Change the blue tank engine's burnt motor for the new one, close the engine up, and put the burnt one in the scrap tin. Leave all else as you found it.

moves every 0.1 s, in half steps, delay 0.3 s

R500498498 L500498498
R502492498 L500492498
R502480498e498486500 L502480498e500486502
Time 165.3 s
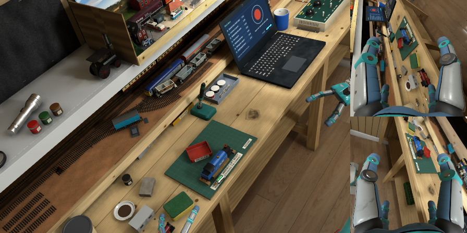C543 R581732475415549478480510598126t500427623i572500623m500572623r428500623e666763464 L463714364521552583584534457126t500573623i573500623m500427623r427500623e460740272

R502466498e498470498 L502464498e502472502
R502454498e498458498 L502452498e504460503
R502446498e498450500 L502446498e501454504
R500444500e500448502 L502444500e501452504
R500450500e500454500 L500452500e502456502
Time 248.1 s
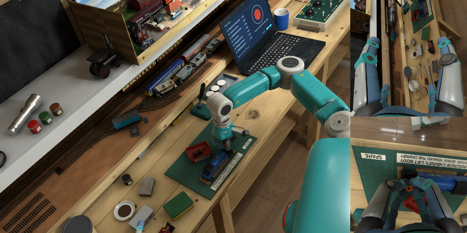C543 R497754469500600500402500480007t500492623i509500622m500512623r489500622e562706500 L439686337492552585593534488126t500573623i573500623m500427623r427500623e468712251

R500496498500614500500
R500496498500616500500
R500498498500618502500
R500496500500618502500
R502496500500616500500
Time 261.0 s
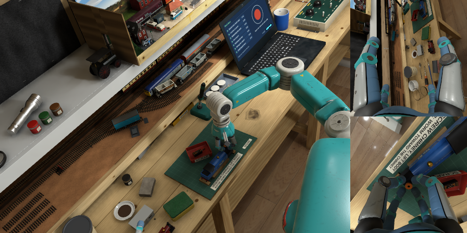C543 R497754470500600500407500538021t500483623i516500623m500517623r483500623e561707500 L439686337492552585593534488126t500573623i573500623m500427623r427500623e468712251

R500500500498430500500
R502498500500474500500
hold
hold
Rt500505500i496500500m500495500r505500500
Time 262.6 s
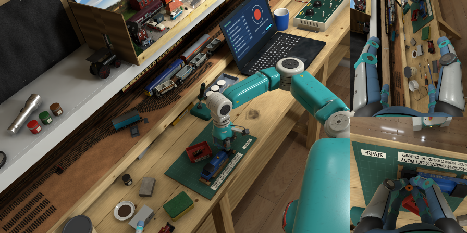C543 R497755470501600500403501477007t500491623i511500623m500511623r490500623e561707500 L439686337492552585593534488126t500573623i573500623m500427623r427500623e468712251

R502496500500618500500t500509495m500487493
R502496500500618500500
R502498500500618500500i488500493r512500493
R502498500500618500500i487500493m500486492
R502496500500618500500t500510495r513500493
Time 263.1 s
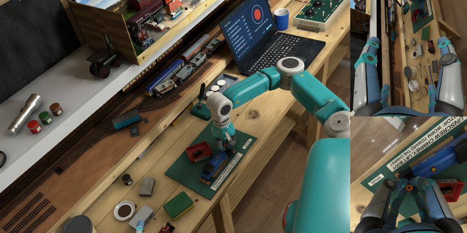C543 R497755470500600500427500568007t500491623i511500623m500511624r490500623e562707500 L439686337492552585593534488126t500573623i573500623m500427623r427500623e468712251

R502496498500618500500
R502496498500618500500
R502496500500618500500
R502496500500618500500e500492500
R502496500500620500500
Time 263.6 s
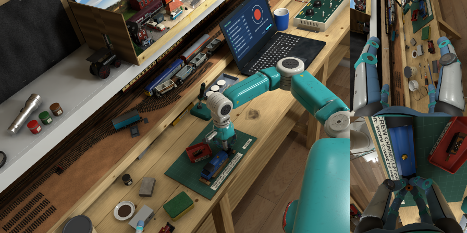C543 R497755470500600500527500596007t500491623i510500623m500511623r490500623e562707500 L439686337492552585593534488126t500573623i573500623m500427623r427500623e468712251

R502496500500620500500
R502496500500618500500
R502496500500618500500
R502496498500618500500
R502496498500618500500
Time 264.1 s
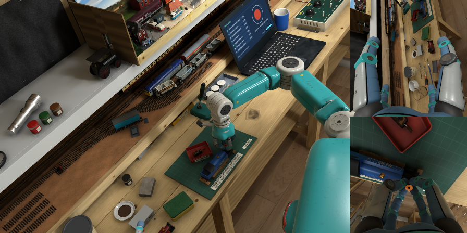C543 R497755470500600500598500520007t500491623i510500623m500510623r490500623e562706500 L439686337492552585593534488126t500573623i573500623m500427623r427500623e468712251

R502496498500618500500
R502496500500618500500
R502496498500618500500e500496500
R502496498500618500500
R502496498500620500500
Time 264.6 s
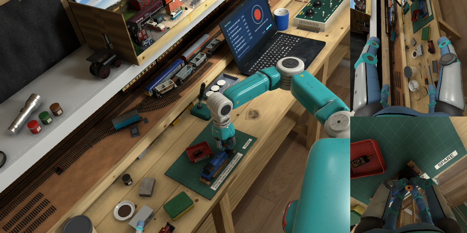C543 R497755470500600500563500422007t500491623i510500623m500511623r490500623e562707500 L439686337492552585593534488126t500573623i573500623m500427623r427500623e468712251

R502498498498620500500
R502498498498618498500
R502498498500610500500e498494500
R500498498500570500500
hold
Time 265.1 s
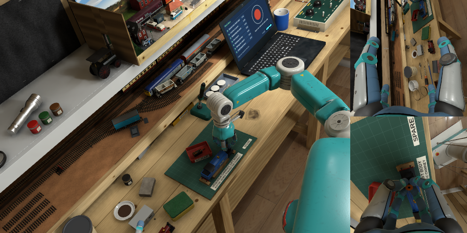C543 R497755470500600500450500413007t500491623i511500623m500511623r491500623e562706500 L439686338492552585593534488126t500573623i573500623m500427623r427500623e468712251

R500496498500504500500
R502496498
hold
hold
Rt500505498i493500497m500493497r507500497
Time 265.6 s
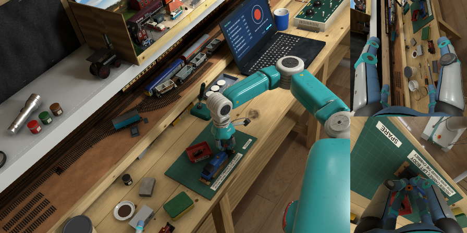C543 R497755469500600500433500426007t500491623i511500623m500511623r490500623e561705500 L439686337492552585593534488126t500573623i573500623m500427623r427500623e467712251

Rt500499500i499500500m500499500r501500500
Rt500498500i502500500m500501500r499500500
R502496500500490500500t500497500i503500500m500503500r497500500
R502494500500450500500t500497499i504500499m500504499r496500499
R502492500500408500500t500495499i505500499m500506499r494500499
R502494500500386500500i504500500r496500500
R500496500500382500500t500497500i502500500m500502500r497500500
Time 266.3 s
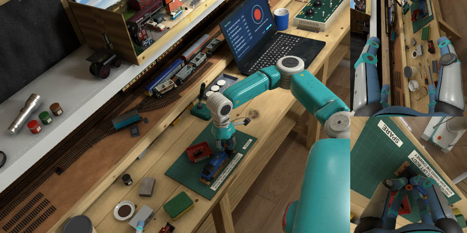C543 R497754470500600500454500411014t500487623i514500623m500514623r487500623e562705500 L439686337492552585593534488126t500573623i573500623m500427623r427500623e468712251

R500498498500382500500
R502498498500382500500
R502498498500382500500
R502496500500382502500
R500496500500382502500
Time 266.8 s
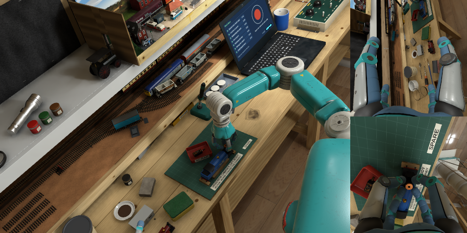C543 R497754470500600500548500412021t500484623i517500623m500517623r483500623e561706500 L439686337492552585593534488126t500573623i573500623m500427623r427500623e468712251

R500498500500382500500
R502498498500382500500
R502498498500382500500
R502498500500382500500
R502498500500382500500e502494500
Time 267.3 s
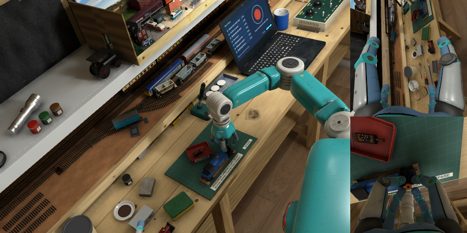C543 R497754470500600500600500502020t500484623i517500623m500517623r483500623e561707500 L439686337492552585593534488126t500573623i573500623m500427623r427500623e468712251

R500496498500382502500
R500496498500382502500
R502500500500382500500
R502498500500382500500
R502496500500382500500
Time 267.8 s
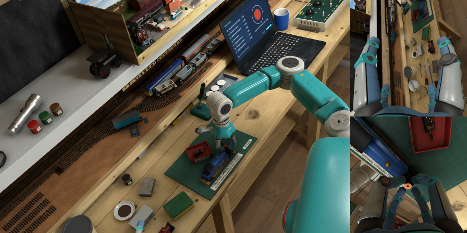C543 R497754469500600500544500590020t500484623i517500623m500517623r483500623e562706500 L439686337492552585593534488126t500573623i573500623m500427623r427500623e468712251

R502496498500382500500
R502498498500382500500
R500498498500382500500
R500498500500382500500
R502498500500382500500
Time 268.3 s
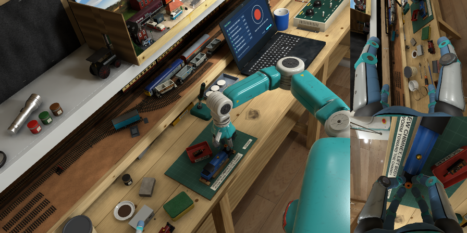C543 R497754470500600500432500573020t500484623i517500623m500517623r483500623e562706500 L439686337492552585593534488126t500573623i573500623m500427623r427500623e468712251

R502500498500382500500
R502500498500390502500
R500500500500430500500
R500498500500474500500
hold
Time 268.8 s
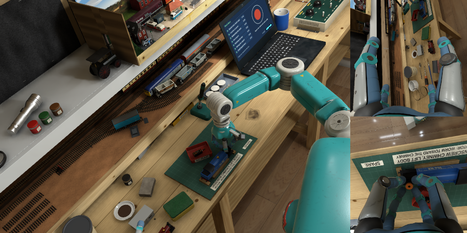C543 R497754469500600500401500486020t500484623i517500623m500517623r483500623e562707500 L439686337492552585593534488126t500573623i573500623m500427623r427500623e468712251

hold
R504498499t500504500i496500500m500496500r504500500
Rt500505500i495500500m500495500r505500500
Rt500505500m500495500r505500500
Rt500505500i495500500m500495500r505500500
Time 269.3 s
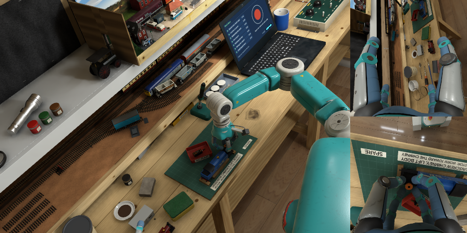C543 R497755470500600500403500475019t500484623i516500623m500517623r484500623e562707500 L439686337492552585593534488126t500573623i573500623m500427623r427500623e468712251

Rt500505500i495500500m500495500r505500500
R502496498500508500500t500502500i499500500m500499500r505500500
R502498498500548500500t500502499i496500498m500496498r503500498
R500498498500592500500t500505497i491500495m500490495r508500495
R500498498500614500500t500509495i486500492m500486492r512500492
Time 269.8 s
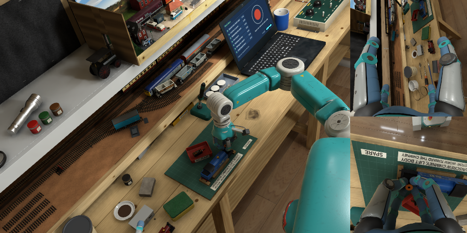C543 R497754469500600500403500477010t500490624i512500624m500513624r489500624e562707500 L439686337492552585593534488126t500573623i573500623m500427623r427500623e468712251

R502496500500618500500t500509494i486500492m500486492r514500492
R502496500500618500500r513500493e500496500
R502496500500618500500
R502496500500618500500r512500493
R502496498500618500500
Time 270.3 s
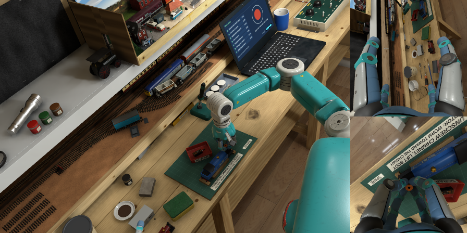C543 R497755469500600500427500568007t500491623i511500623m500511623r491500623e562707500 L439686337492552585593534488126t500573623i573500623m500427623r427500623e468712251

R502496498500620500500
R502496500500620500500
R502498500500618500500e500496500
R502496500500618500500
R502496500500618500500
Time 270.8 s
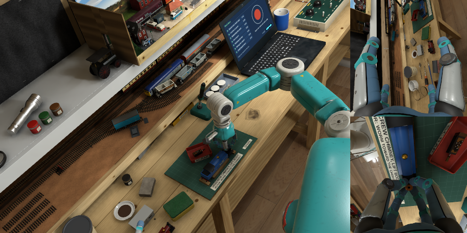C543 R497755469500600500527500596007t500490623i511500623m500510623r491500623e562707500 L439686337492552585593534488126t500573623i573500623m500427623r427500623e468712251

R502496500500618500500
R502496500500618500500
R502496500500620500500
R504496499500620500500
R502496498500618500500e500492500
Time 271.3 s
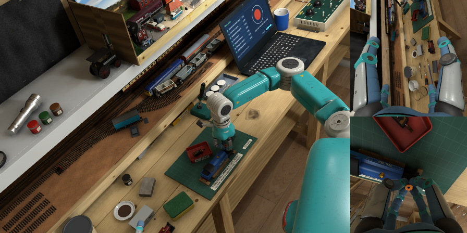C543 R497755469500600500598500520007t500490623i510500623m500510623r490500623e562707500 L439686337492552585593534488126t500573623i573500623m500427623r427500623e468712251

R502496500500618500500i488499494m500488494r513499493
R502496500500618500500
R502496500500618500500
R502496498500618500500
R502496498500620500500
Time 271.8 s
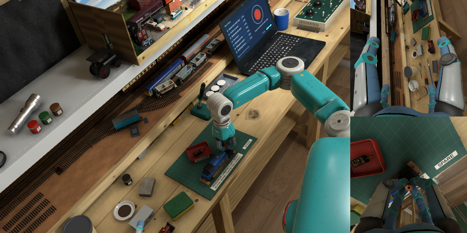C543 R497755469500600500554500416007t500490622i510500623m500511623r490500623e562706500 L439686337492552585593534488126t500573623i573500623m500427623r427500623e468712251

R502496500500620500500
R502498500500618500500
R502498500500610500500
R502496498500570500500i488499493r513499493
hold
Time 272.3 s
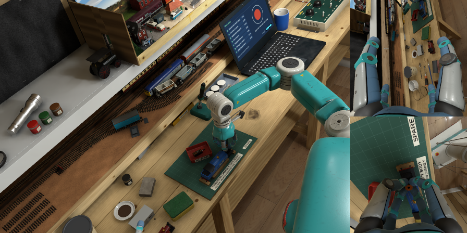C543 R497755469500600500450500413007t500490622i510500623m500510623r490500623e562707500 L439686337492552585593534488126t500573623i573500623m500427623r427500623e468712251

R502496500500504500500i488499493r513499493
Rt500509496i488499493r513499493
Rt500507497i491499495m500491495r510499495
Rt500502499i497500498m500497498r504500498
Rt500499500i501500500m500501500r499500500
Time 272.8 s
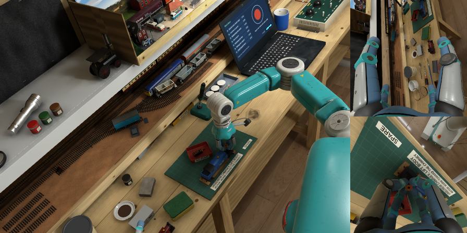C543 R497755469500600500433500426007t500491623i510500623m500511623r490500623e562707500 L439686337492552585593534488126t500573623i573500623m500427623r427500623e468712251

R502496498500498500500t500497500i502500500m500502500r498500500
R502496498500490500500t500496500i503500500m500503500r497500500
R500494498500450500500t500496500i504500500m500504500r496500500
R500492498500408500500e498494500
R500494498500388500500e498492500
R502496500500382500500t500499500r498500500
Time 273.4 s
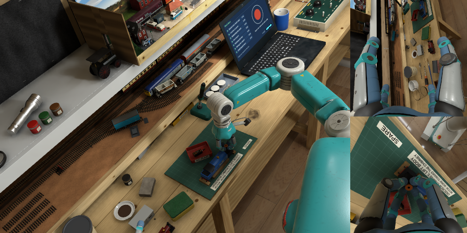C543 R497754469500600500446500416014t500486623i514500623m500514623r487500623e562707500 L439686337492552585593534488126t500573623i573500623m500427623r427500623e468712251

R502498500500382500500t500499500i501500500
R502498500500382500500t500499500
R502498500500382500500t500499500
R502498500500382502500t500499500
R502498498500382502500
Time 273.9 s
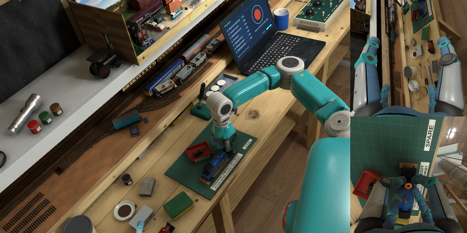C543 R497754469500600500548500412019t500484623i516500623m500516623r484500623e562706500 L439686337492552585593534488126t500573623i573500623m500427623r427500623e468712251

R502498498500382500500
R500496498500382500500
R500496500500382500500
R502498500500382502500
R502498498500382502500
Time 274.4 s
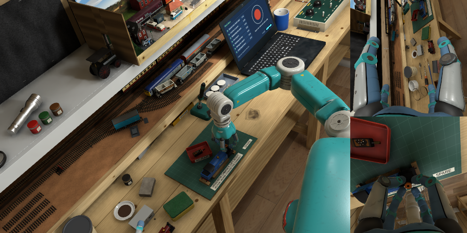C543 R497754469500600500600500502020t500483623i516500623m500516623r484500623e562706500 L439686337492552585593534488126t500573623i573500623m500427623r427500623e468712251

R502498498500382500500
R500496500500382500500
R500496500500382500500
R502498498500382502500
R502498498500382502500
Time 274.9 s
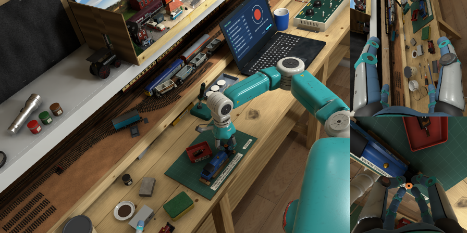C543 R497754469500600500544500590020t500483623i516500623m500516623r484500623e562707500 L439686337492552585593534488126t500573623i573500623m500427623r427500623e468712251

R502496500500382500500
R500496500500382500500
R500498500500382500500
R502498498500382500500
R502498498500382500500
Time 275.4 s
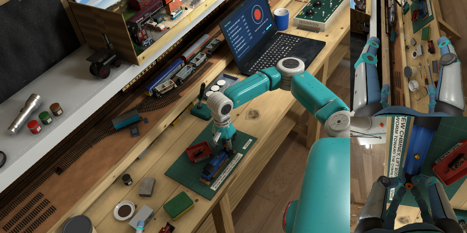C543 R497754469500600500450500586020t500483623i516500623m500516623r484500623e562707500 L439686337492552585593534488126t500573623i573500623m500427623r427500623e468712251

R502500498500382500500
R502502500500390500500
R502502500500430500500
R502500500500474500500
hold
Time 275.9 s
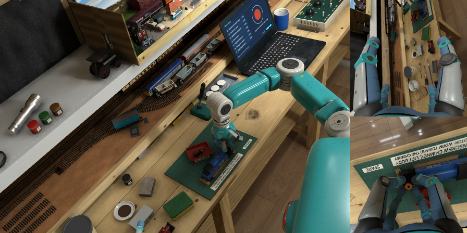C543 R497754469500600500400500496020t500483623i516500623m500516623r484500623e562708500 L439686337492552585593534488126t500573623i573500623m500427623r427500623e468712251

hold
Rt500504500i495500500m500496500r505500500
Rt500505500m500495500
Ri495500500m500495500r506500500
Rt500505500i494500500m500495500r506500500
Rt500505500i494500499m500499499r502500499
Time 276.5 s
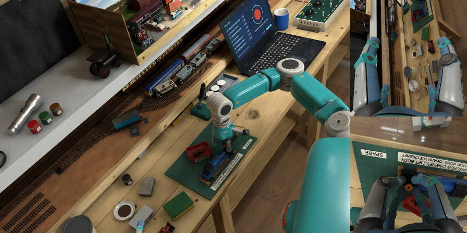C543 R497755469501600500403501475017t500485623i515500623m500515623r485500624e562708500 L439686337492552585593534488126t500573623i573500623m500427623r427500623e468712251

Rt500502500i498500499m500498499r503500499
Rt500503498i493500496m500493497r508500496
Rt500506495i489500493m500487493r513500493
R500498498500506502500t500506496i489500494m500488494r512500494
R500498498500544500500t500505497
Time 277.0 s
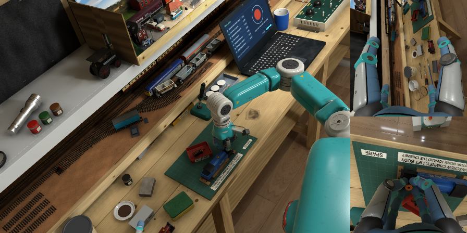C543 R497755469501600500403501475010t500489624i511500624m500512624r488500624e562708500 L439686337492552585593534488126t500573623i573500623m500427623r427500623e468712251

R502496498500578500500t500506496i489500494r512500493e500496500
R502496498500572500500t500508495i488500493m500489494r514500492
R502496498500550500500t500509495i487500493r513500493
R502496500500538500500
R502496500500536500500r512500494
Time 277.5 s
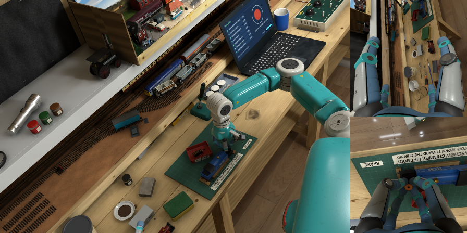C543 R497755469500600500402500520007t500489622i510500623m500510623r490500623e562707500 L439686337492552585593534488126t500573623i573500623m500427623r427500623e468712251

R502496498500534500500
R502496498500538500500
R502496498500564500500
R502496500500590500500
R502496498500602500500
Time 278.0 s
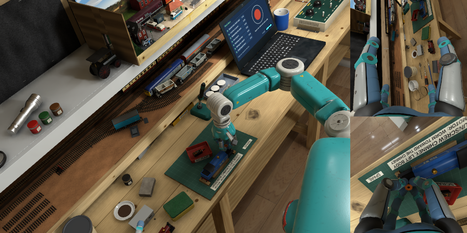C543 R497755469500600500416500554007t500490622i510500623m500510623r490500623e562708500 L439686337492552585593534488126t500573623i573500623m500427623r427500623e468712251

R502496498500604500500e500496500
R502496498500606500500
R502496500500606500500
R502496500500606500500
R502496500500606500500i488499494m500488494r512499494
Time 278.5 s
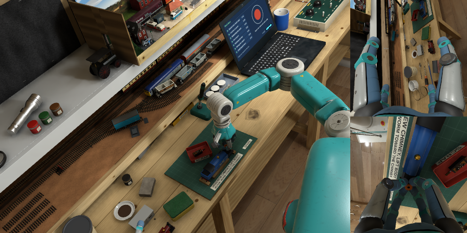C543 R497755469500600500485500599007t500490622i510500623m500510623r490500623e562707500 L439686337492552585593534488126t500573623i573500623m500427623r427500623e468712251

R502496498500606500500i488499493r512499494
R502496498500604500500i487499493m500489494r512499494
R502496498500604500500i488499493r512499493e498494500
R502496500500606500500i488498493r512498493
R502496500500606500500i488498493r512498493
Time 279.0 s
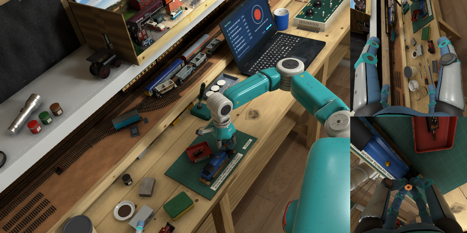C543 R497755469500600500573500568007t500489623i510500623m500510623r490500623e562708500 L439686337492552585593534488126t500573623i573500623m500427623r427500623e468712251

R500496500500606500500i487498493r514498493
R500496500502606500500i488498494r514498493
R502496500502600500500t500510495i488498494r513498494
R502496498500576500500i488498494r512498494
R502498500500552500500i487498493r512498493
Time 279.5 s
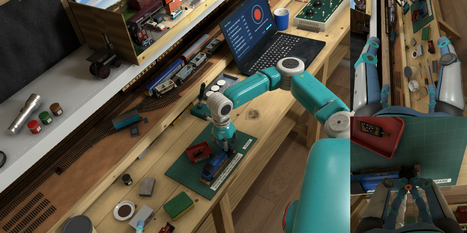C543 R497755469500600500595500468007t500489623i510500623m500510623r490500623e562707500 L439686337492552585593534488126t500573623i573500623m500427623r427500623e468712251

R502498500500540500500i487498493m500488493r512498493
R502498500500500500500i487498493r512498493
Ri488498493r512498493
Rt500510494i488497493r512497493
R502496498i488497493r512497493
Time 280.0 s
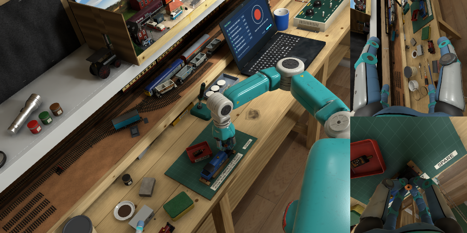C543 R497755469500600500580500440007t500490623i510500623m500510623r490500623e562707500 L439686337492552585593534488126t500573623i573500623m500427623r427500623e468712251

Ri488497494r512497494
Rt500509495i488497494r512497494
R502496498500506500500i488497494r512497494
R502496498500522500500i488497494r512497494
R500496500500530500500i488497494r512497494
